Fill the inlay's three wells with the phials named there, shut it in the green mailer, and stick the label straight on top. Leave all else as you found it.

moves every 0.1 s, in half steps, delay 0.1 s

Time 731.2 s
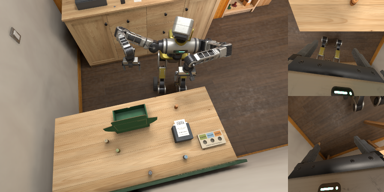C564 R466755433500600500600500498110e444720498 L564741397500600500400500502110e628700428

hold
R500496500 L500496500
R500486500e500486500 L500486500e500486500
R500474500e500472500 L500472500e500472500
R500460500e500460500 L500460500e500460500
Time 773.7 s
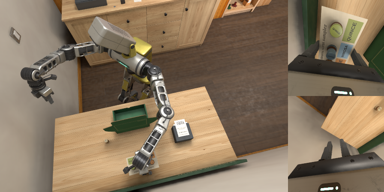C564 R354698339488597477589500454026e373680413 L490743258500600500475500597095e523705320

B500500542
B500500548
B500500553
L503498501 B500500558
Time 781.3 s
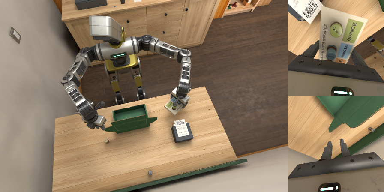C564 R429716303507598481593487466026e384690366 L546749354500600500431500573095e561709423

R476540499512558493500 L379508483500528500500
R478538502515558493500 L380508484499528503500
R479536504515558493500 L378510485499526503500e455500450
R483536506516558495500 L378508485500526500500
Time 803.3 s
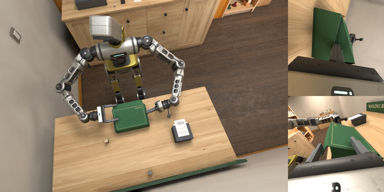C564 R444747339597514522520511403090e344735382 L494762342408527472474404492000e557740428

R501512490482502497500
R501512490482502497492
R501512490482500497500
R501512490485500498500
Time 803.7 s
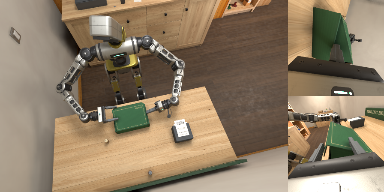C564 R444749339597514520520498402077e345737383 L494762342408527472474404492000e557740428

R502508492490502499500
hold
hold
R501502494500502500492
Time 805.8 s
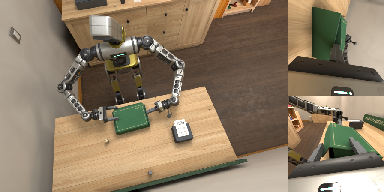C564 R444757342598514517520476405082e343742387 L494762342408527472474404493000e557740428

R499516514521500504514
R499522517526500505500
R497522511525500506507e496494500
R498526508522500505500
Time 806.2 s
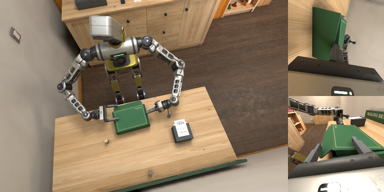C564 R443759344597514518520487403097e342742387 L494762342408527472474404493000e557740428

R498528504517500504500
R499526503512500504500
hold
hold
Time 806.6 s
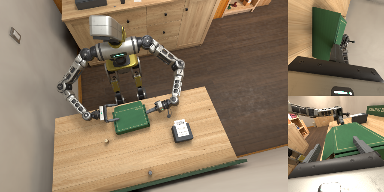C564 R443760345597512519520496402104e342742387 L494762342408527472474404493000e557740427

R498510497510494508503
R498494492512490509504
R501476486517492508500
R502460485521496508500
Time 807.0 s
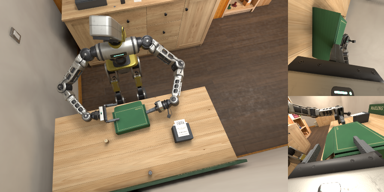C564 R443760344596513523523498403108e343741386 L494762342408527472474404493000e557741428

R503454486525498506500
R505456485526500508500
R506458482526500508500
R505460481526500505500
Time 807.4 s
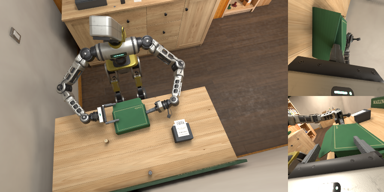C564 R443751341595514527525516404108e345737382 L494762342408527472474404492000e557740428

R505464478526500505500
R506466475525500506500
R508470474523500507500
R507474477522500505500
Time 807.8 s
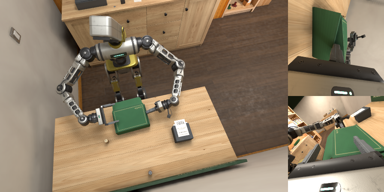C564 R444743337595513530524534409108e348733378 L494762342408527472474404492000e557740428

R505484485
hold
R501500497500500500500
hold
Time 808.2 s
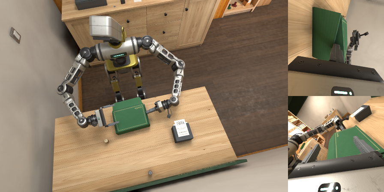C564 R445739334594513531523544413108e351731375 L494762342408527472474404492000e557740428

R500502500
R500502500
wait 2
L509498504502500496514
L516480511499502498526e515480512
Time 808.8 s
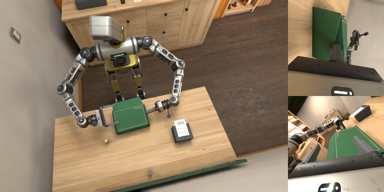C564 R445739334594513531523544413108e351731376 L494762342408527472474404492000e557740428

L508470535487502506500
L489480563474504511500
L475474586462504519500e513546586
L470474596458504523500e504558594
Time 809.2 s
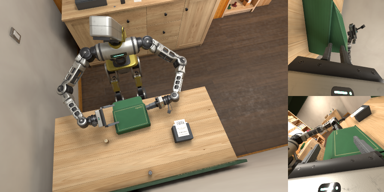C564 R445739334594513531523544413108e351731376 L494756351406519471479402505026e561740435

L467480579463504520500e494552574
L463486551473504514500e486542542
L457492517486502508500e476540510
L456498497496502505493e475534490
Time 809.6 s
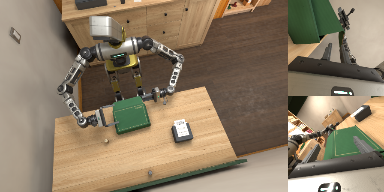C564 R445739334594513531523544413108e351731376 L486752365404500471491405529026e560750450

L470500493e483522487
L488502496502500499493e494508494
hold
L500500500500500500495
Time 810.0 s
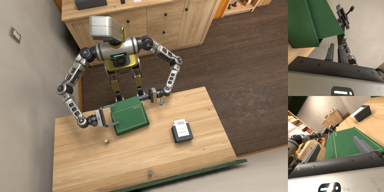C564 R445739334594513531523544413108e351731376 L481752364404499471492405529013e557755448

hold
L502500499500500500497
hold
hold
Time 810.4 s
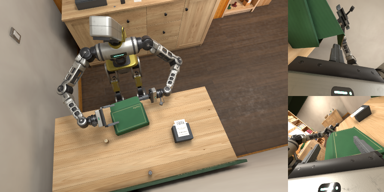C564 R445739334594513531523544413108e351731376 L481752364404499471492405529000e557755448

L502488492492500498500
L504474483483500496500
R500504500494500499500 L505474481478500495500
R499506503491500496500 L506480482477500493500
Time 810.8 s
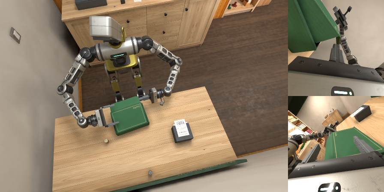C564 R445739334594513531523544413108e351731376 L482749362404499471491407537000e556755447

R499508503488500496500 L503490486477500493500
R499508503486500497497 L502500492478500495500
R499508503486500497500 L501506494478500495500
R499508503486500497500 L501504494478500495500
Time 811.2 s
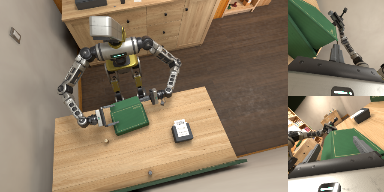C564 R445741334595513530524535409105e351732376 L482747360404498472486415552000e555756444

R499508503486500497500e495498503 L500504493478500495500
R499508503486500497495 L500506493478500495500
R499508503486500497500 L501504494478500495500
R498510501486500497497 L503504493478500495500
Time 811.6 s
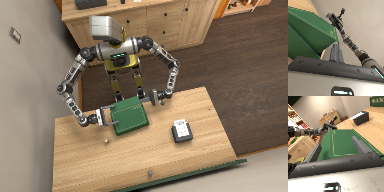C564 R445742335595513528525524406100e350733377 L483748358404498472483426565000e553758443

R498510501486500497500 L502502492477500493500
R499508503486500497497 L500504493477500493500
R499508503486500497500 L502502492480500494500e497502495
R499508503486500497500 L503502493483498496500
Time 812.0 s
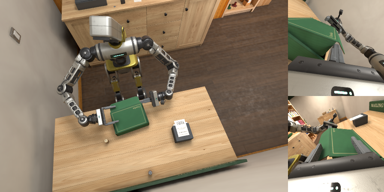C564 R445744335595514527525514404094e349734378 L483749357404497473480438576000e551760442

R498510501486500497500 L501502494489498497500
R498508501489500497500
R500506500
R500504500497500499497
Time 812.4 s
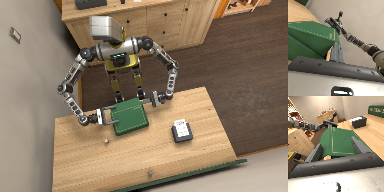C564 R445745336596514526525505403094e348735379 L483749356404497472478444580000e550760441

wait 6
R500500500
hold
R501498502
hold
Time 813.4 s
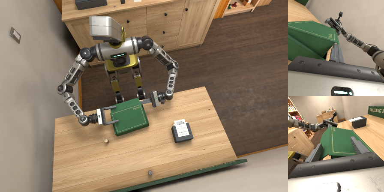C564 R445746336596514526525505403091e348736379 L483749356404497472478444580000e550760441

R500500500
hold
R499500498500500500506
R497496495508498502500
R493490493517496504508
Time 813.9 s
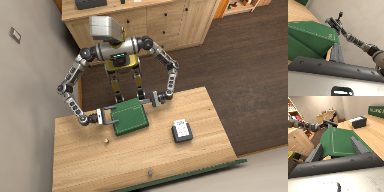C564 R445746336596514526525505403094e348735379 L483749356404497472478444580000e550760441

R493486493520494506500
R495486491521494508504 L503500501
R495486491523496507500 L514500508
R496486490522496505503 L527500514501500502507
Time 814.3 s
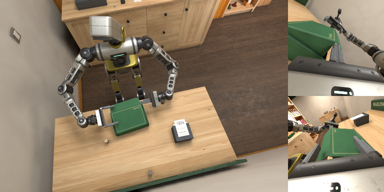C564 R443743334594514531528519406106e350733377 L483749356404497472478444580000e550760441

R498488492522496505500 L524496513509500504500
R499488491523498507500 L515494509518500506509
R500490493521500508500 L504492507523500507500
R501490494518500506500 L499492506525498506503
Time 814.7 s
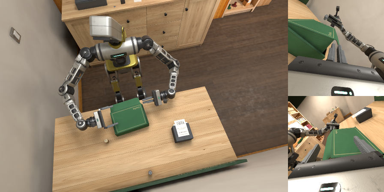C564 R443741332593513535529536411109e354732374 L488749358404497472480438576008e553759445

R501494497511500503500 L498492504526498505500
L498492504526498508504e515484505
L499492506526498508500
L499492506526500508504
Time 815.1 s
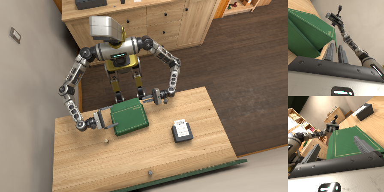C564 R443739332592512536528544415109e355731373 L488747359405498470482424563015e555757446

L499490506526500508500
L498492504526498508504
L498492504526498508500
L499492503526498508504
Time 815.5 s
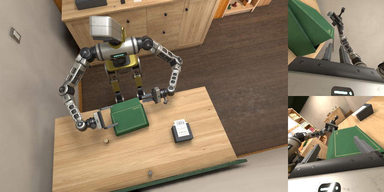C564 R443739332592512536528544415109e355731373 L487745361405498469487413547023e557754447

L500492504526498508500
L499492506526498508504
L499492506526498508500
L498492504523500507503
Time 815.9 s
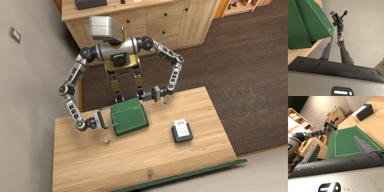C564 R443739332592512536528544415109e355731373 L487743361406499467491405529031e559751448

L498492504523500507500
L498494504520498506500e500498504
L499496503514498503500
R500500500
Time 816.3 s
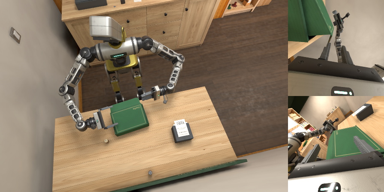C564 R443739331592512536528544415109e355731373 L487742362406499466496401512034e561750449

hold
hold
hold
L498512504489500497500
L497524507477500493497
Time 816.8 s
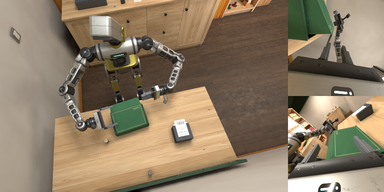C564 R443739332592512536528544415109e355731373 L487742362406500466497401510034e561749449

L495530508470500490500
L493530507470502490500
L480524503477502493500
L468516494483500496500
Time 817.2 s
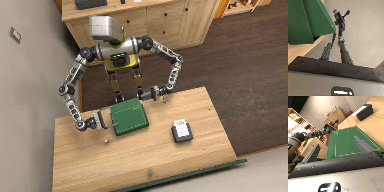C564 R443739332592512536528544415109e355731373 L486747364406499466491405529031e558754451

L458508488
L459502487
L474498492
hold
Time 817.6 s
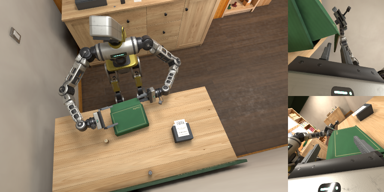C564 R443739331592512536528544415109e355731373 L478749362406498466489407536031e554758448

L500500500
L502500499500500500493
hold
L500500500500500500493
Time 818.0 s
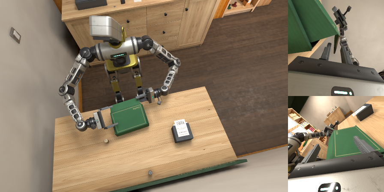C564 R443739332592512536528544415109e355731373 L477749362406498466489407535025e554758447

hold
L500500500500500500493
hold
L500500500500500500496
